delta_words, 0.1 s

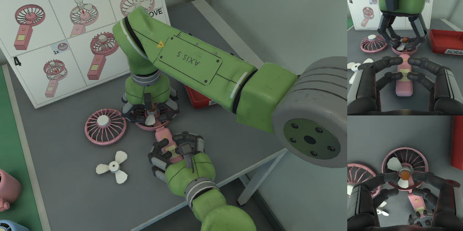R -59 576 366, 0 100 1, 100 0 8, 28, tips 18 -22 131, 18 22 131, -18 22 130, -18 -22 131. L -12 560 278, -35 44 83, 92 0 39, 8, tips 18 12 130, 18 -12 131, -18 -12 131, -18 12 131. Base. Camera 604, -1 85 53, 100 1 0

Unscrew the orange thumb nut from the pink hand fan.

R left 9 away 3 cw 31t500500501i500500500m500499500r500500500 L left 1 down 10 near 2 tipaway 0 close 1t500500501i500500500m500502501r500510506 B500500500
